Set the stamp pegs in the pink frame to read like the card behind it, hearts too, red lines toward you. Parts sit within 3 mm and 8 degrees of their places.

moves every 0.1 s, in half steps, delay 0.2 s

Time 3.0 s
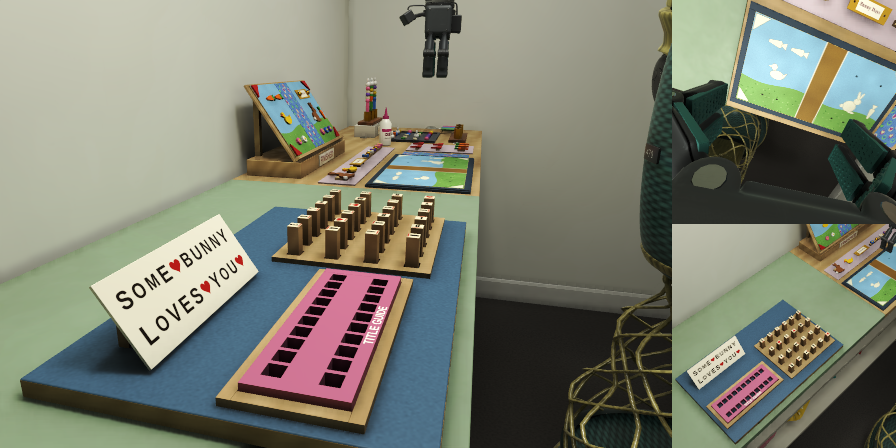C517 R555508555500600500521500598112e642384504

hold
R497502498500498500500
R489508491500492500500
R476518482499484502500e487502523
R460530468499474502500e479502541
R446538453498464503500e469506554
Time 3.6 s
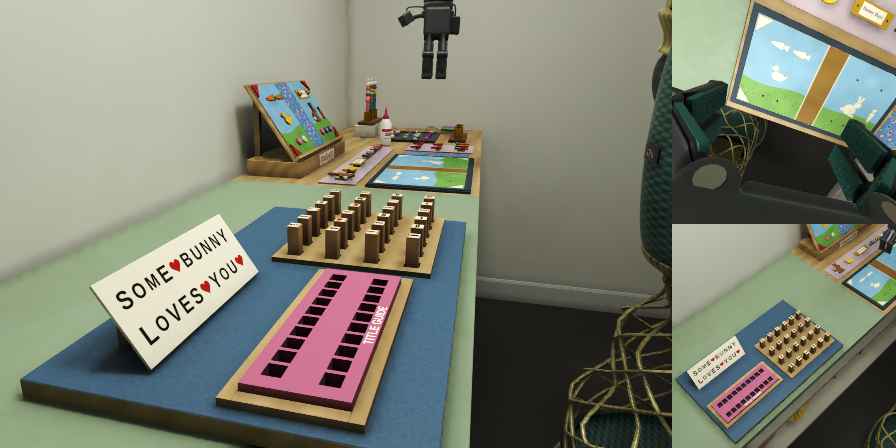C517 R553510553500600500515500599112e640384506

R434544437496456507500e464510564
R426544424492450509500e460514574
R421542409489446515500e457518584
R418534398489444519500e458522591
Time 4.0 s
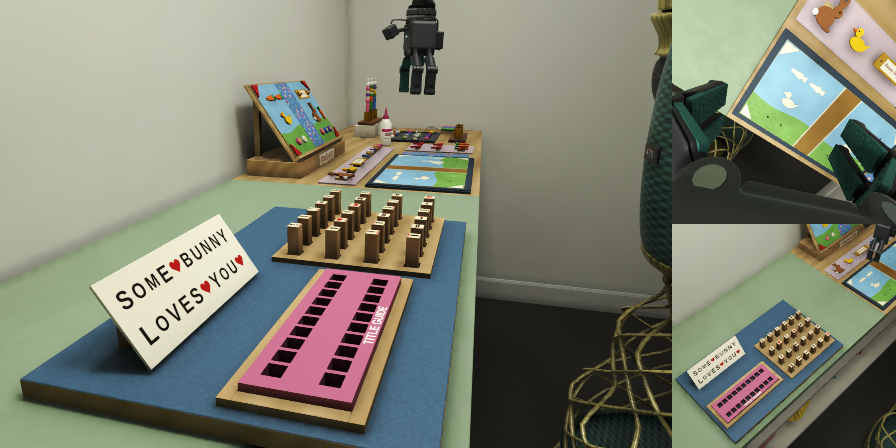C517 R539519540497600496483503599112e632386519

R421522393487446523500e459524592
R426510391485450526500e463528589
R432498397484454528500e467530587
R442486407485462526500e473530579
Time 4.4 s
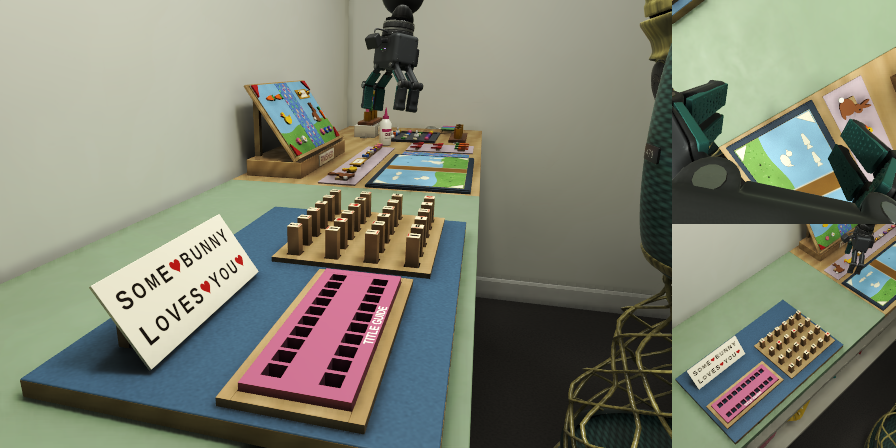C517 R522525517486598484446505584112e623392536

R452480422486470524500
R463480440488476521500
R474482460489484515500
R489490480493492508500
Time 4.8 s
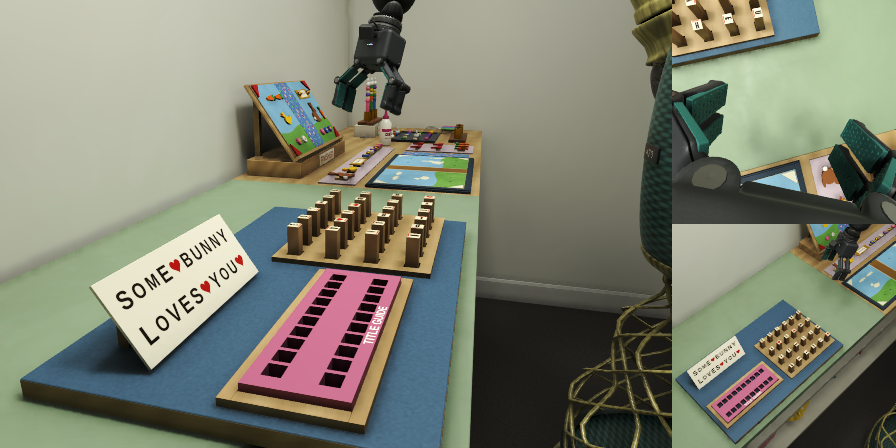C517 R511521501475592471426501568112e618397549

hold
hold
R501500498
hold
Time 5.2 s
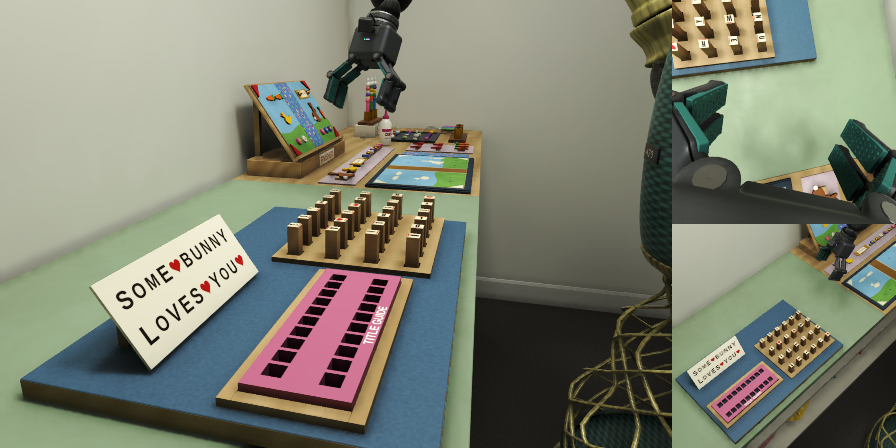C517 R509520498473591468424500565112e617398552

B500500503
B500500513
B500500529
R498500496 B500500544
R498500495 B500500556
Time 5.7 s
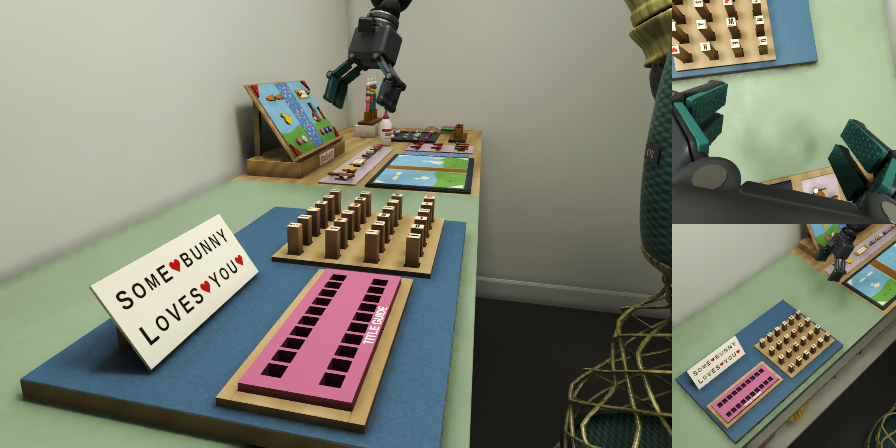C517 R508520493473590467422500563112e613398549

R500500496 B500500564
B500500568
B500500565
B500500558
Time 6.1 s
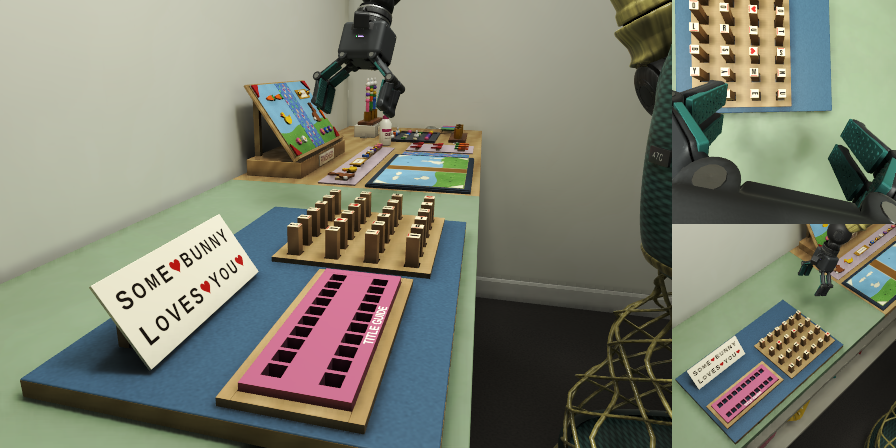C517 R505520462480591463413500549112e598398534

B500500547
B500500533
R501500503 B500500515
R500498504
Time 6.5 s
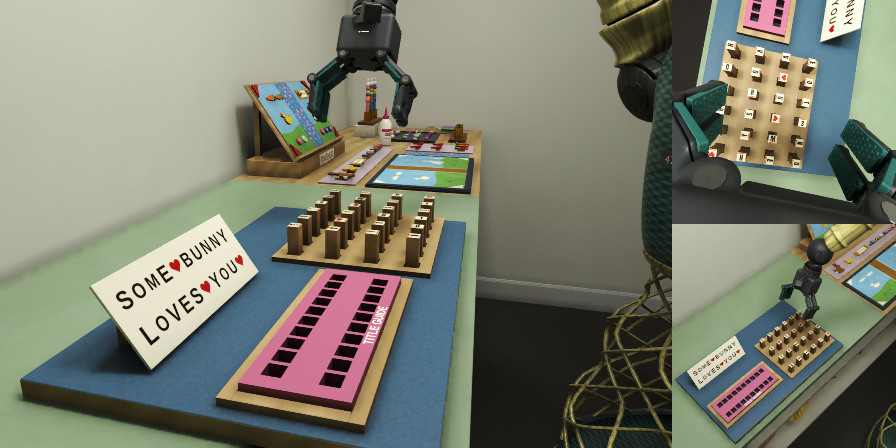C517 R507520433486591460406500534112e588398521

R500498504
hold
hold
hold
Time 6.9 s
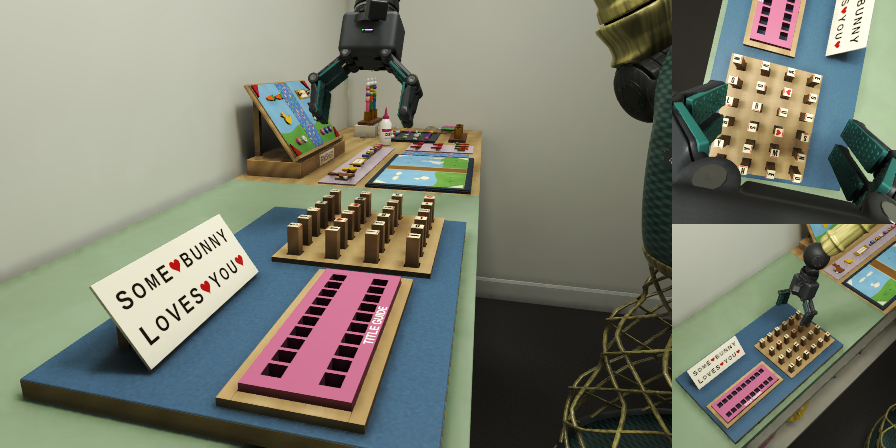C517 R507520431486591460405500533112e588398521

hold
R490514476500498500460
R479530451500496500460
R467552433500494500460
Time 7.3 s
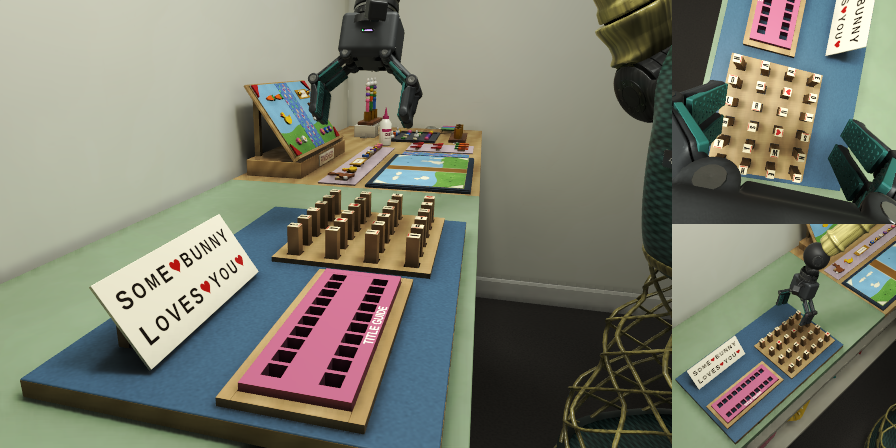C517 R507520431486591460405500533112e586399520

R467564428500492500460
R476558449499494502460
R488544473499498502468
R496520491
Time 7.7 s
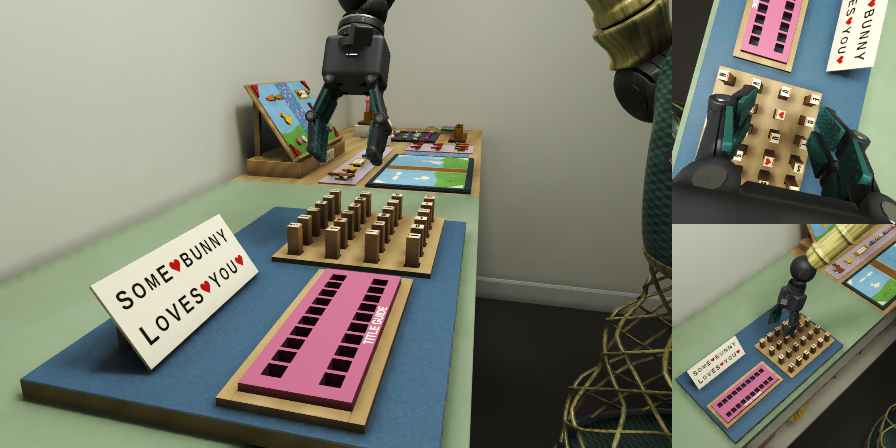C517 R501532417489591460404501528052e574408509

hold
R500500500
hold
hold
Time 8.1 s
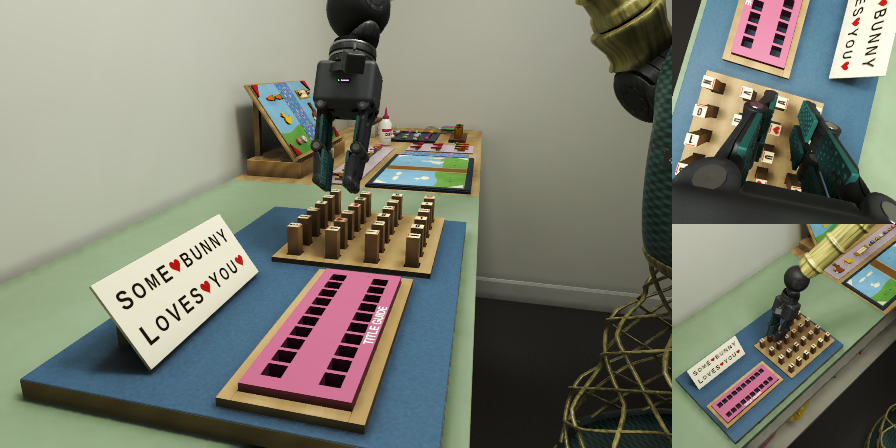C517 R500536415488591459404500527026e572409507

hold
R502514501
R502528501
R502536501
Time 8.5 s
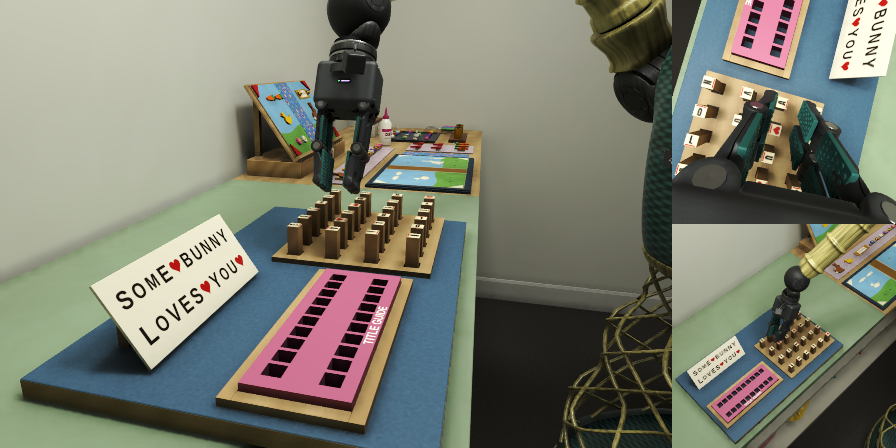C517 R500537415488591459404500528026e572410507

R502534501
R502532501
R500530500
R501524498
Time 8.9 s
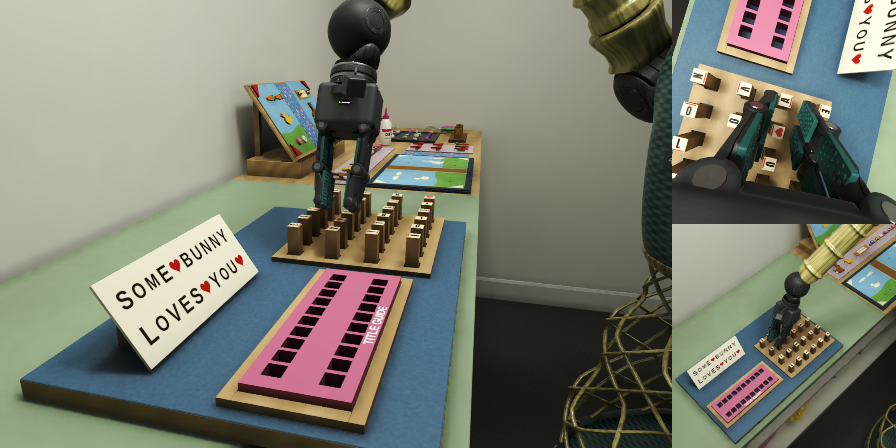C517 R500544415488591459404500528026e568413506

R501516498
R502508501
hold
hold
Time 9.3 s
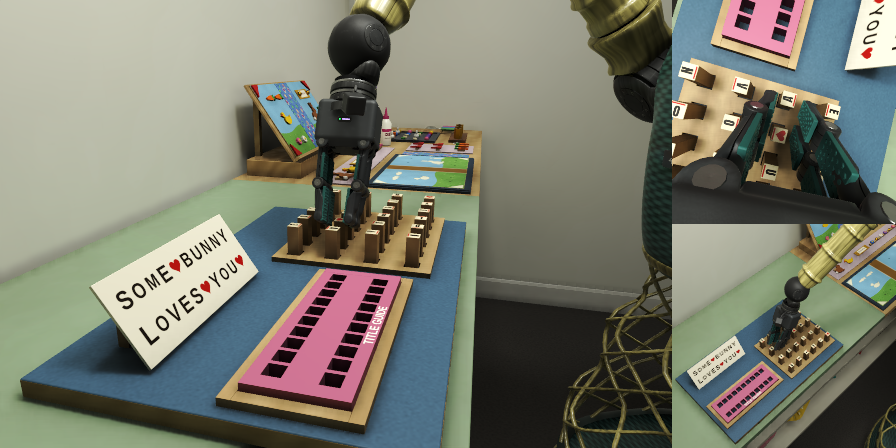C517 R500548415488591459404500528026e566415505

hold
R500500500500500500482
hold
hold
hold
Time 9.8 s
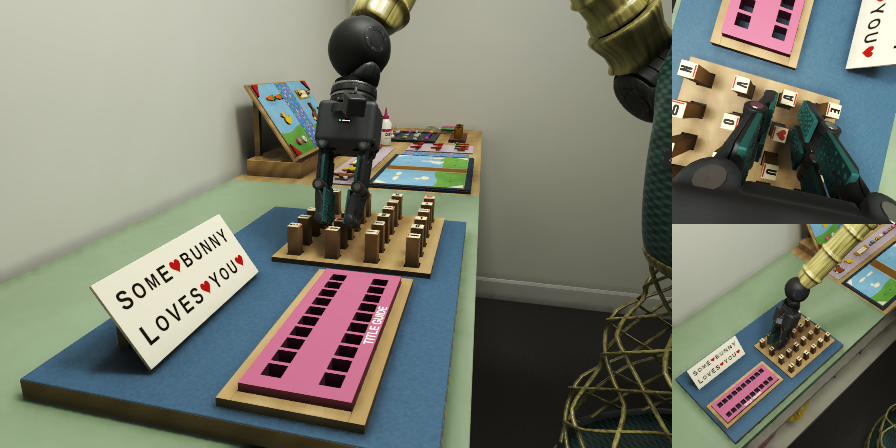C517 R500549415488591459404500528015e566415505

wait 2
R501484498
R502458497
R507430479
R514410451
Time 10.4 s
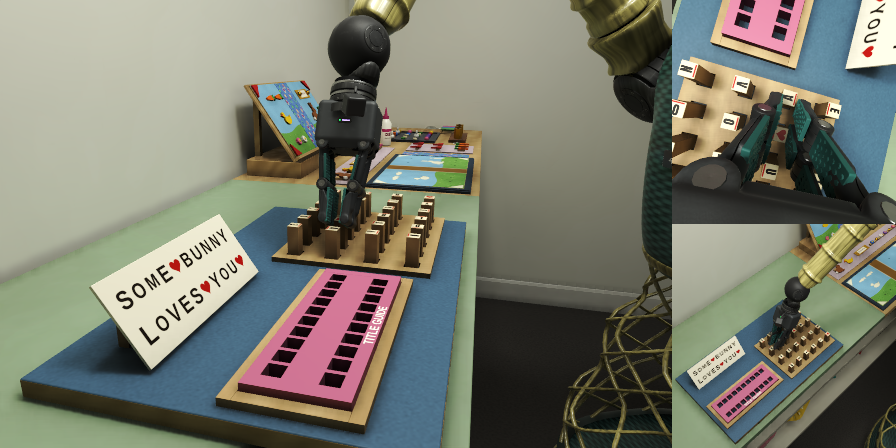C517 R500546415488591459404500528015e568413506

R524420417
R534450391
R535484382
R534510388
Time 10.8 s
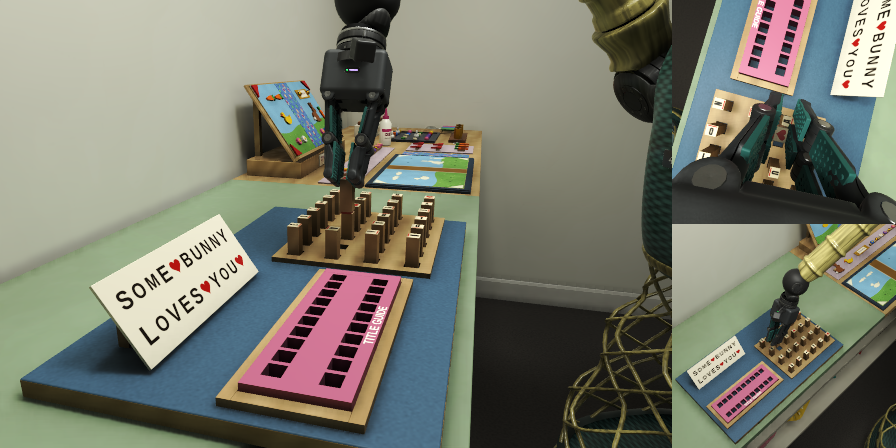C517 R504530402488591459404500528015e577407495

R525526415
R514534455
R504526484
R501512498
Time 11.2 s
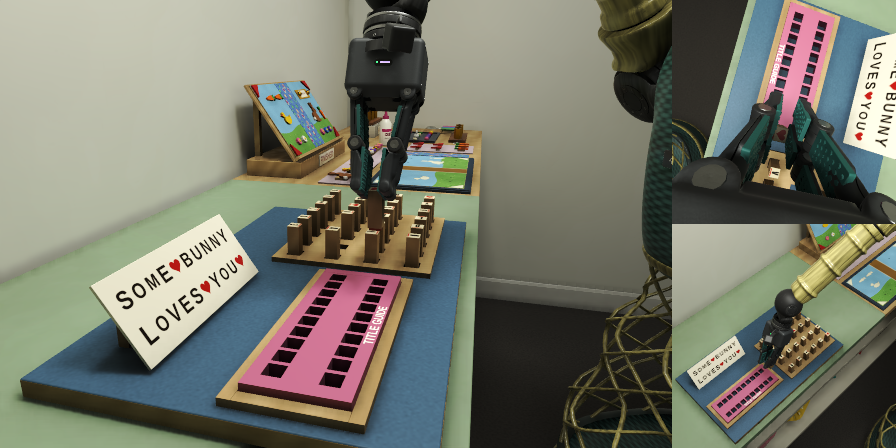C517 R510532381488591460404500528015e577410480

hold
R501500498
R500502500
hold
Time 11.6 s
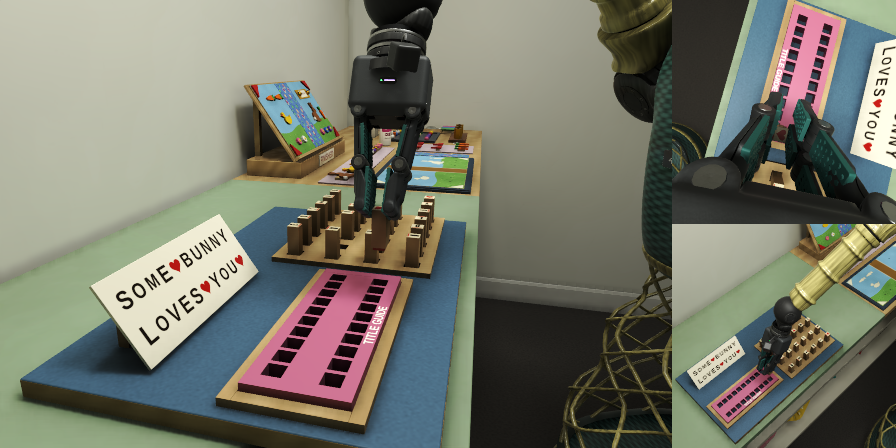C517 R510535380488591459404500528015e577411480

hold
hold
R502516501
R503536502501498503500
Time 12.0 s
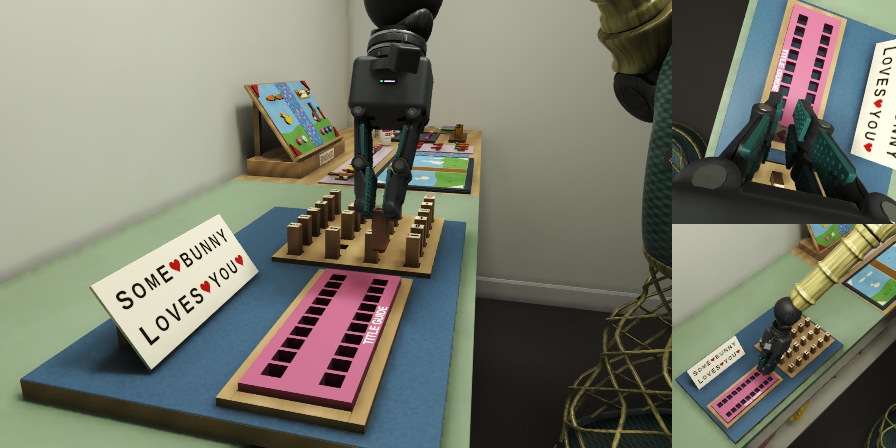C517 R510535380488591459404500528015e577411480

R502544501
R501540498
R500532500
R500528500
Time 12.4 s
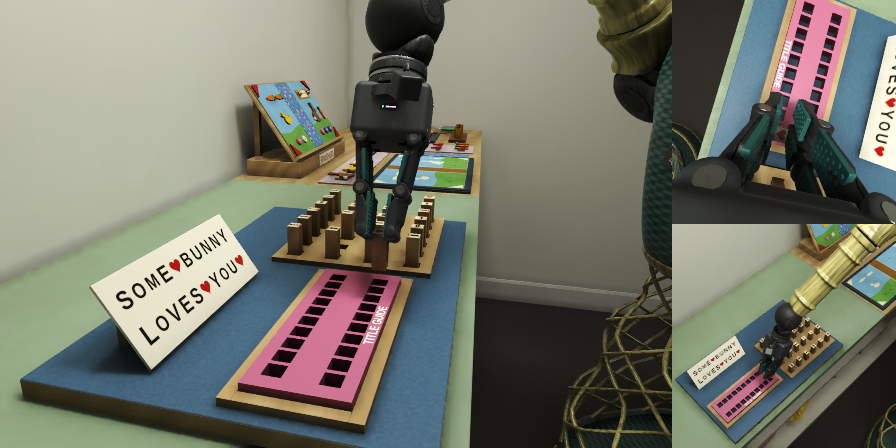C517 R511543381488591459404499527015e574414478

R500526500
R502530501
R500528500
R500522500
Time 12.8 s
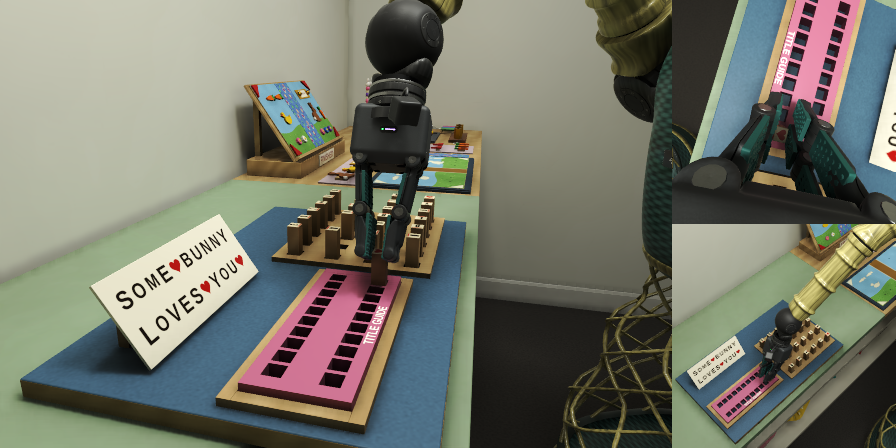C517 R511548381487590459404499527015e571416476

R500510500
R500504500
R500502500
hold
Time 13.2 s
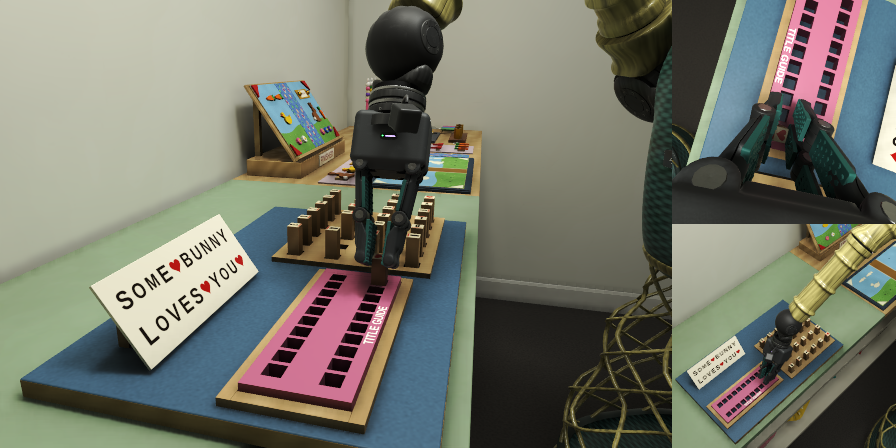C517 R511549381488590459404499527015e571417476

hold
R500502500500502500511
hold
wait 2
R502486501
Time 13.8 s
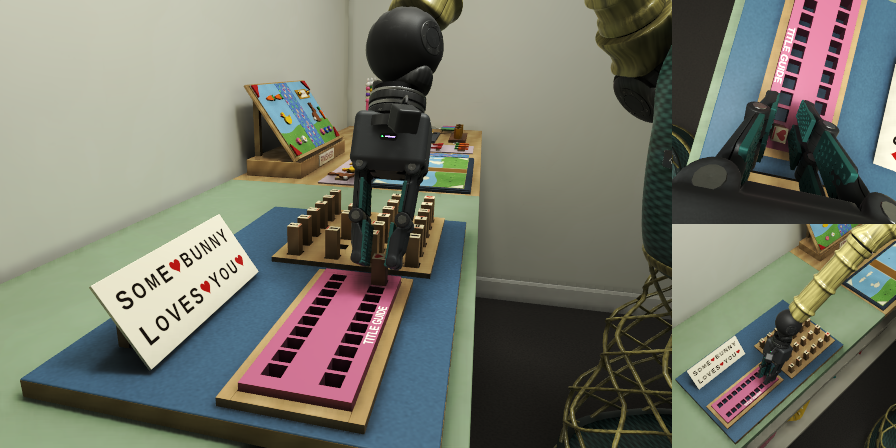C517 R511549381487590459404499528026e571417476

R501466503e516482509
R498444520e521472528
R491430548e522464554
R485440579499500497500e514466577
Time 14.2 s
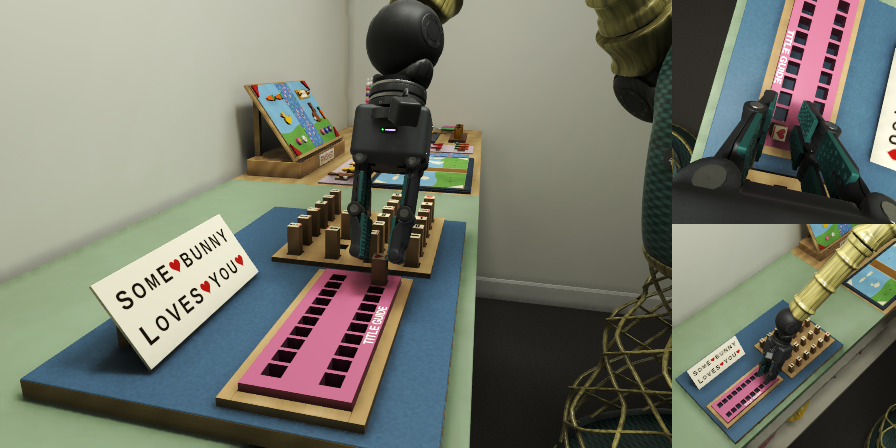C517 R511544381487590459404499527026e574413479

R480464601
R479494610
R478514612
R481528606
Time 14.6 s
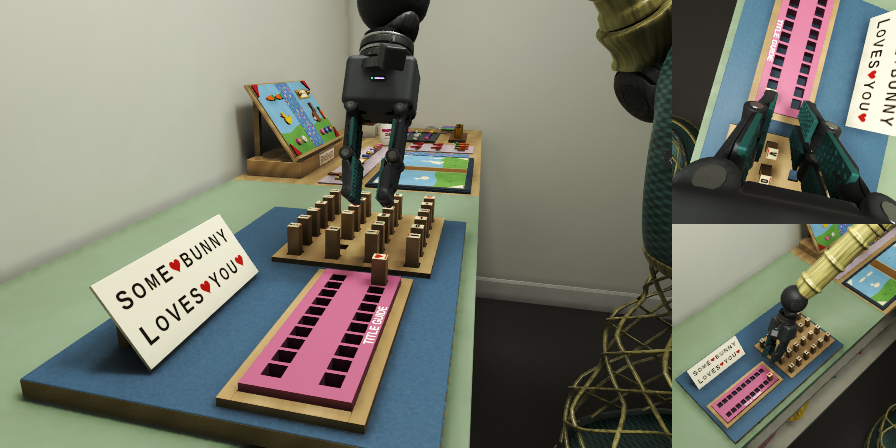C517 R507534399488590459404500528026e576407497

R483534594
R487534568501500498500
R492528542
R495518520
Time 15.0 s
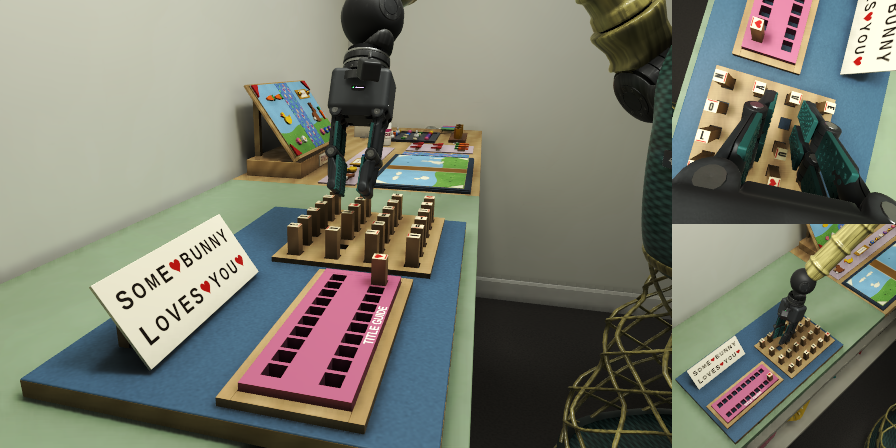C517 R504540421488590459404500528026e572410513

hold
R500502500500500500500
R501500498
hold
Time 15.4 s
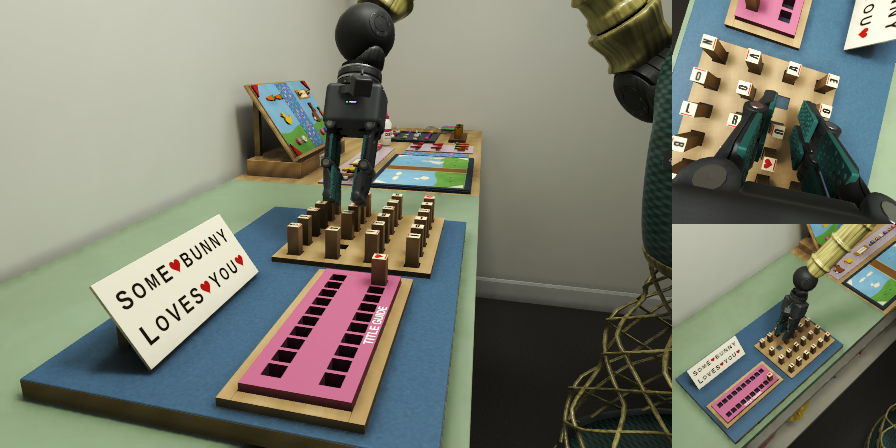C517 R503543425489590459404500527026e570411515

hold
hold
R501500498
hold
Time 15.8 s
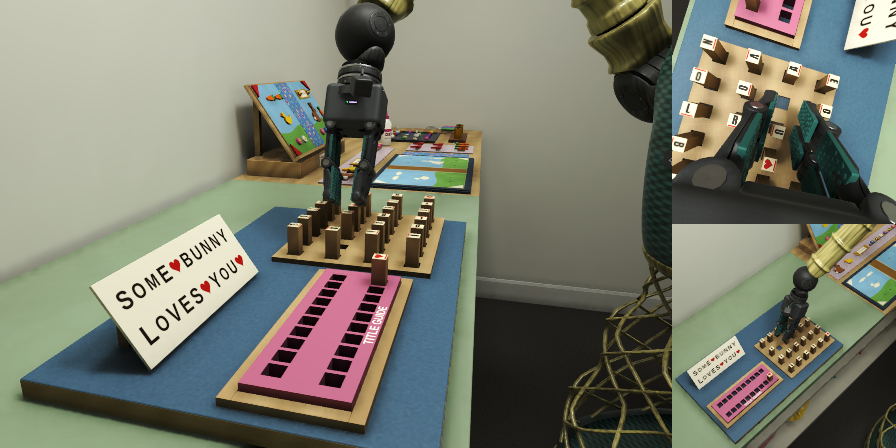C517 R503543425489590459404501527026e570411515

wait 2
R501512498
R501524498
R500526500
R500518500
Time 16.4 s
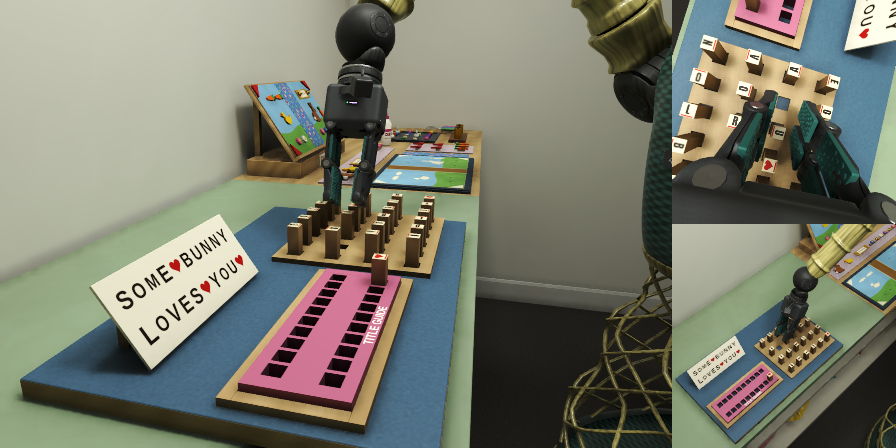C517 R503545425489590459404501527026e569412514

R500508500
hold
hold
hold
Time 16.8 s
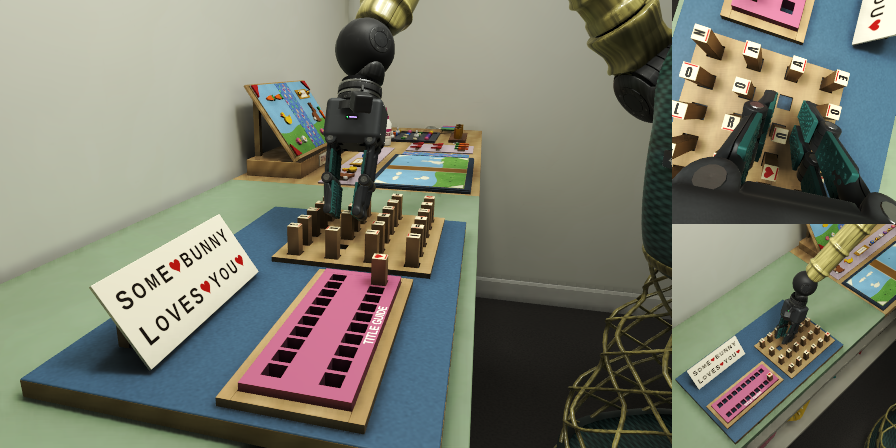C517 R503548425489590459404501527026e568413514

R501500498500500500482
hold
hold
hold
R500486500
